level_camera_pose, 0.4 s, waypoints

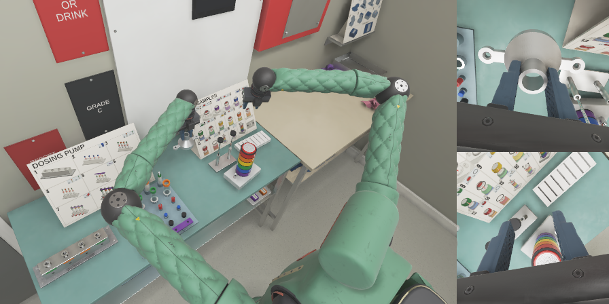R 197 786 973, -5 93 36, 99 0 15, 46. L -81 945 908, 0 100 0, 80 0 60, 29. Base. Camera 1152, 9 75 66, 99 -12 0
R549697493495593536599500515046 L480736477500600500580500560029 B500500500

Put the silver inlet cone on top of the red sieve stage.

R545710511495599511592500540046 L506712473500600500579500562021
